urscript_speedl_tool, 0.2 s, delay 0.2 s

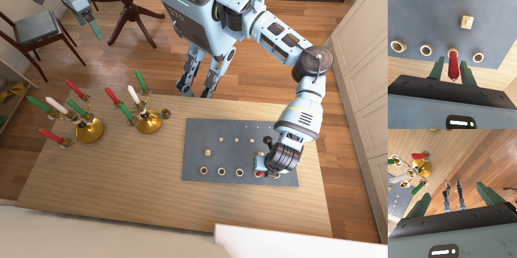R -392 434 612, 0 100 0, -72 0 69, 110. L 262 748 154, 0 100 0, 99 0 -14, 38. Base. Camera 837, -2 91 42, 100 3 0

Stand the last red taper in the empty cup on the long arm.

speedl(in_tool([0.000, 0.000, 0.000, 0.00, 0.00, 0.00]), a=5) # right
rq_move(0) # right
speedl(in_tool([0.000, 0.000, 0.005, 0.00, 0.00, 0.00]), a=5) # left
rq_move(167) # left
set_base([0.000, 0.000, 0.00])
